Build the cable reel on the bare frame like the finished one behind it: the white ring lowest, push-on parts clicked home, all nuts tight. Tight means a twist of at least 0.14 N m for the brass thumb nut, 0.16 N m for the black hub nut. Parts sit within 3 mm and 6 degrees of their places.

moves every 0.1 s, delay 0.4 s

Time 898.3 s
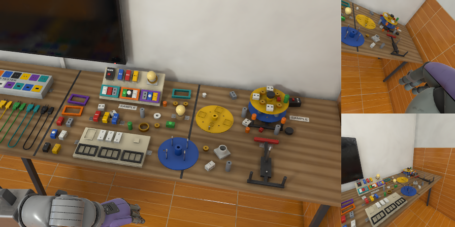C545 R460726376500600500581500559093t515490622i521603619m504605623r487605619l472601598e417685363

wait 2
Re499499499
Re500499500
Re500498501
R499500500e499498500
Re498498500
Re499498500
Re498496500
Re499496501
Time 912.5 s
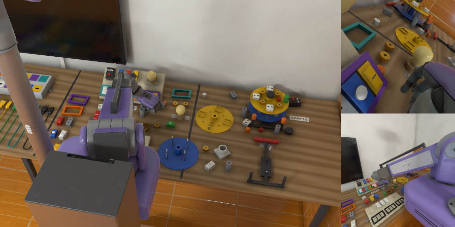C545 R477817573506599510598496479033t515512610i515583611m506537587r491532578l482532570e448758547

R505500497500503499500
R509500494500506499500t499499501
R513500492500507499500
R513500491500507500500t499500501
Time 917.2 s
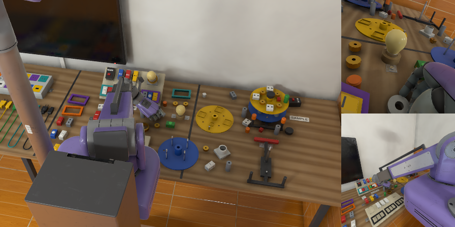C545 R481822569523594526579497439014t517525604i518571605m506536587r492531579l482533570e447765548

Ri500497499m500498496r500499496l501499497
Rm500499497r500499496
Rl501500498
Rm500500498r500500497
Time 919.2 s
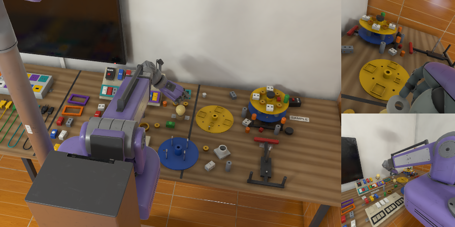C545 R511790564516594530591498459011t517526604i517569605m506534580r492530572l483531565e469737535

R568500471501485499500
R567500468500486499500
R565500462500486499500
R562500456500485499500
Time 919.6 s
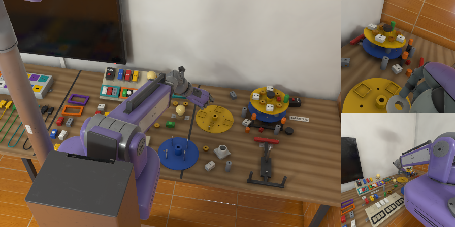C545 R536789554509594533597499478011t517526604i517569605m506534580r492530572l483531565e491736521

R556499451501486499500
R551499447501486498500
R547499444500486498500
R545500443500486499500
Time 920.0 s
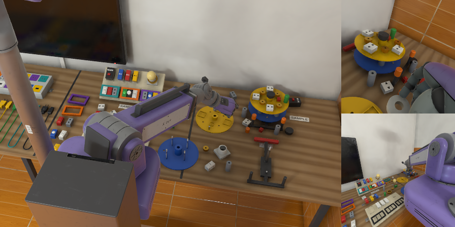C545 R560790541502594534600499497011t517526604i517569605m506534580r492530572l483531565e513736506

R545500445500486499500
R543500446500487499500
R539499448499487499500
R531501455499489499500
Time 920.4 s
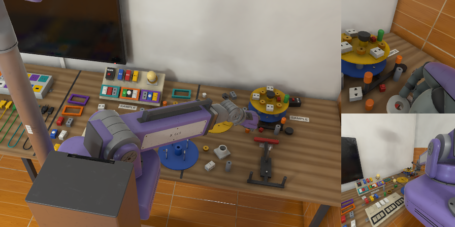C545 R577790523497594535599498514011t517526604i517569605m506534580r492530572l483531565e531737486

R522505466499492499500
R512506480499495500500
R505504491500498500500
hold
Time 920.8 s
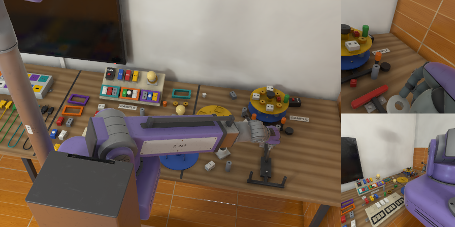C545 R594790500491594534594498533011t517526604i517569605m506534580r492530572l483531565e549737466

hold
hold
hold
hold
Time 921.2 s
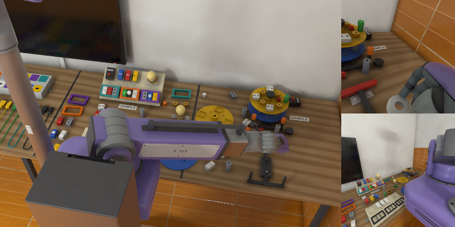C545 R598791493489594533592497538011t517526604i517569605m506534580r492530572l483531565e556739457

R499500501
hold
R499500501
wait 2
R500503502500499501500
R501506504500499502500
R501510504
R500512502
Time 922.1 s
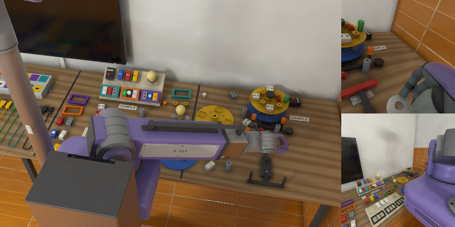C545 R598792493489594533592497538011t517526604i517569605m506534580r492530572l483531565e556739457

R499512500
R500511500
R500514500
R500518500
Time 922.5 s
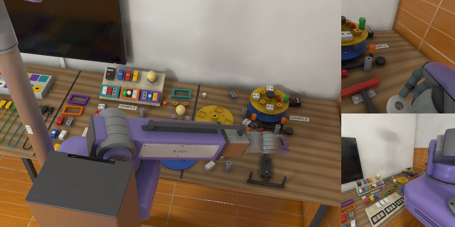C545 R599795494487594533592499539011t517526604i517569605m506534580r492530572l483531565e557741458

R499524500
R499527500
R499529500
R500527500
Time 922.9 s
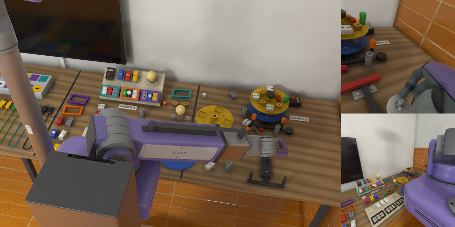C545 R599800494487594533592499539011t517526604i517569605m506534580r492530572l483531565e558745458

R500525500
R500522500
R499515500
hold
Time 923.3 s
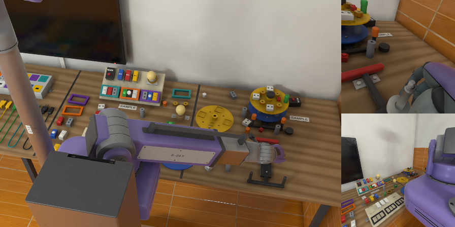C545 R598810494487594533592499539011t517526604i517569605m506534580r492530572l483531565e558753458

hold
hold
R500498500t499501499i500498499
Rt499500500i500499500r500500499
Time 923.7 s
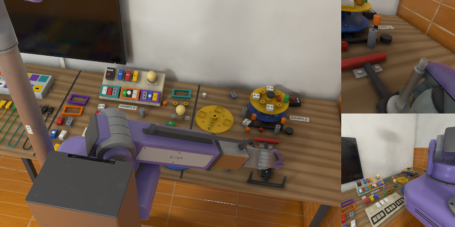C545 R598818494487594533592499539011t517526604i517569605m506534580r492530572l483531565e559761458

Rt500499500i500501500r500500499
Rr499500500
Rt500499500i500501500r499500500
Rt500498500i500501500r500500499
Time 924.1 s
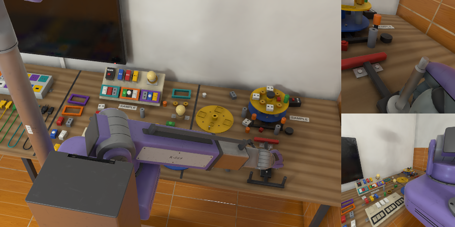C545 R598818494487594533592499539011t517526604i517569605m506534580r492530572l483531565e559761458

Rt500497501i500503500r501500500
Rt499495502i499506500m500501502r500500501l500500502
Rm500501504r500501503l500500503
R500499500m500501505r499501503l500500504
